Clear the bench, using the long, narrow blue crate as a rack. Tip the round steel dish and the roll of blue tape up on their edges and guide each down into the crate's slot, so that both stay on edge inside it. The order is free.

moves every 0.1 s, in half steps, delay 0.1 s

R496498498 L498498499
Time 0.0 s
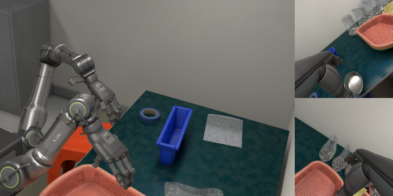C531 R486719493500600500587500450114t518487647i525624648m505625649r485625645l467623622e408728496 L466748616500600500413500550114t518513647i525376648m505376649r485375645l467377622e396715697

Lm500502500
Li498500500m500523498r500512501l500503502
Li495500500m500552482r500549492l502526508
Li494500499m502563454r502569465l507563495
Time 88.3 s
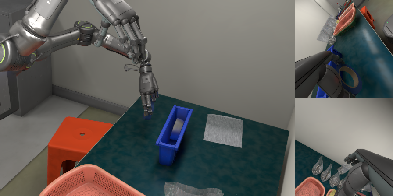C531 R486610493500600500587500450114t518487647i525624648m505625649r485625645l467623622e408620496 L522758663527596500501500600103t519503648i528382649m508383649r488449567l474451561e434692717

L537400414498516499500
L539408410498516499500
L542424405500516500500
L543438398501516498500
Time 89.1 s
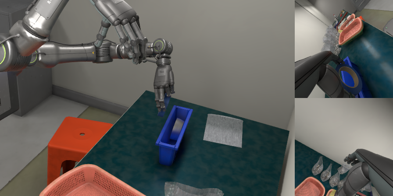C531 R486610493500600500587500450114t518487647i525624648m505625649r485625645l467623622e408620496 L537733631528596494521500598103t518503648i528382649m508383649r488449567l474451561e460707692

L541494398501512498500
L530496421501510498500
L516496454
hold
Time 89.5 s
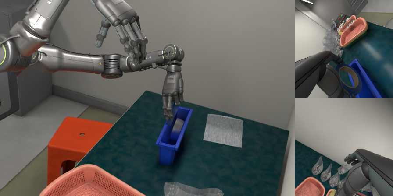C531 R487610492500600500587500450114t518487647i525624648m505625649r485625645l467623622e408620496 L545733613527596492528500596103t518503648i528382649m508383649r488449567l474451561e473714671

hold
L496496498
hold
hold
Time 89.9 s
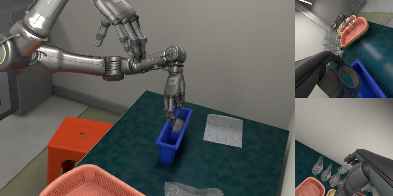C531 R486610493500600500587500450114t518487647i525624648m505625649r485625645l467623622e408620496 L547732611528596492529500596103t518503648i528382649m508383649r488449567l474451561e474714668

hold
L500520500499500497500
L503542499497500496500
L503570499
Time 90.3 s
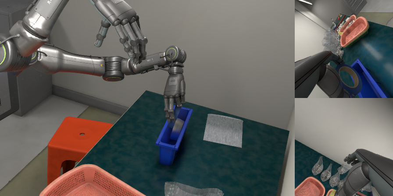C531 R486610493500600500587500450114t518487647i525624648m505625649r485625645l467623622e408620496 L547734611529595492530500596103t518503648i528382649m508383649r488449567l474451561e473716669

L501582498
L498592499
L496594500
L496594500
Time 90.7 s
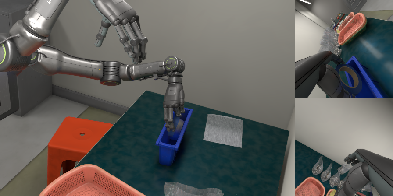C531 R486610493500600500587500450114t518487647i525624648m505625649r485625645l467623622e408620496 L548746611529595491530500596103t518503648i528382649m508383649r488449567l474451561e471722668

L496592500
L496584500
L496570500
L496552498
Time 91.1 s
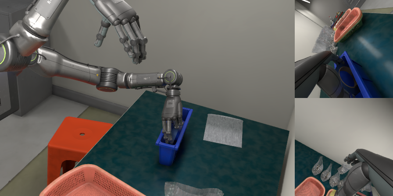C531 R486610493500600500587500450114t518487647i525624648m505625649r485625645l467623622e408620496 L548763611529595491530500596103t518503648i528382649m508383649r488449567l474451561e468730667

L498538499
L496528498
L496524500
hold
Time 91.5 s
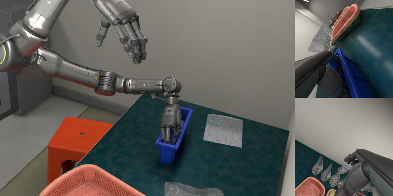C531 R486610493500600500587500450114t518487647i525624648m505625649r485625645l467623622e408620496 L548771610529595491529500596103t518503648i528382649m508383649r488449567l474451561e466734666

L497508501
hold
hold
hold
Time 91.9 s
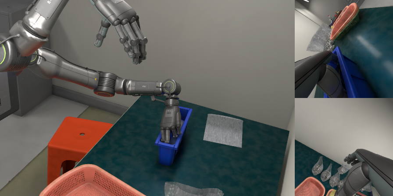C531 R486610493500600500587500450114t518487647i525624648m505625649r485625645l467623622e408620496 L548773611529595491529500596103t518503648i528382649m508383649r488449567l474451561e466735665

Lt499490501i499507501m501505500
Lt500496501i500502501m500502500
Lt501500500i500499500m500499500
Lt501500500
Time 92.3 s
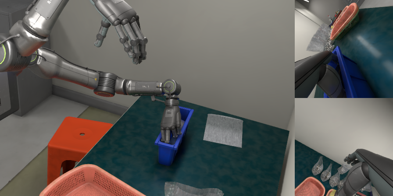C531 R486610493500600500587500450114t518487647i525624648m505625649r485625645l467623622e408620496 L548773611529595491529500596104t517504648i528381649m508383649r488449567l474451561e466735665

Lt500501500i500499500m500499500
Li500499500m500499500
Lt500502500i500497500m500497500
Lt500506500i500499501m500494500r500501502l500501502
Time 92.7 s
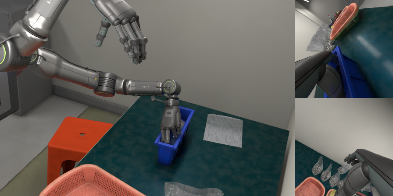C531 R486610493500600500587500450114t518487647i525624648m505625649r485625645l467623622e408620496 L548773611529595491529500596107t518505647i528380649m508381649r488449567l474451561e466735665

Lt500507500i500500501r500500504l500502504
Li500497499r500501504l500501503
Li500497499r500502507l501501506
Lt501500500i500497499r500502507l501501505
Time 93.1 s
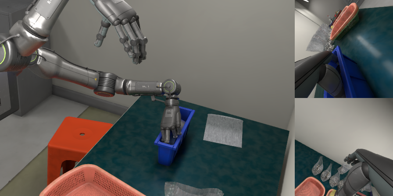C531 R486610493500600500587500450114t518487647i525624648m505625649r485625645l467623622e408620496 L548773611529595491530500596114t517513647i528378649m508376649r488449570l474452564e466735665

L496494498i500498499r500500506l501501504
L496474498502500501500r500500505l501500502
L498448499502500505500t502500500m499500500r500501505l501500502
L500418500503500508500
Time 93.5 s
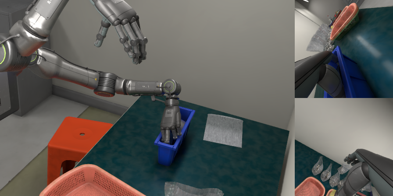C531 R486610493500600500587500450114t518487647i525624648m505625649r485625645l467623622e408620496 L547773611529595491530500595114t517512647i528379649m508376649r488451578l474453570e466734665

L500398500504500511500t500499500r500501500
L496386498504500511500t499500500m500501500r500500498
L493382497504500511500t499500500i501497499
L487382498503500508500t500501500i501496499m501500500
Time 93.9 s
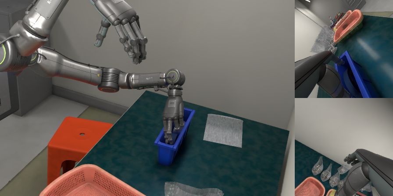C531 R486610493500600500587500450114t518487647i525624648m505625649r485625645l467623622e408620496 L548758610524597493530500595114t518512647i528380650m507376649r488453580l475453571e471726664

L481386498502500505500t500499500i501497499m500501500
L479400497t500501500i500496499m500499500
L481420498
L486450497
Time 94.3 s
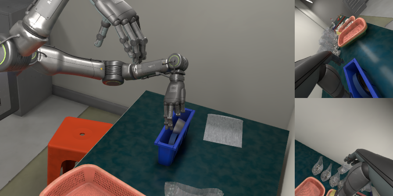C531 R486610493500600500587500450114t518487647i525624648m505625649r485625645l467623622e408620496 L545739610520598494530500595114t518512647i528377649m507376649r488452579l475453571e475717665

Li500499500
hold
hold
hold
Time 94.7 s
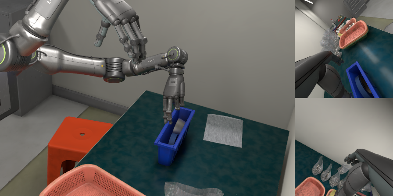C531 R486610493500600500587500450114t518487647i525624648m505625649r485625645l467623622e408620496 L544733610520598494530500595114t518513647i528376649m507375649r488452579l475453571e475714665

hold
hold
hold
hold
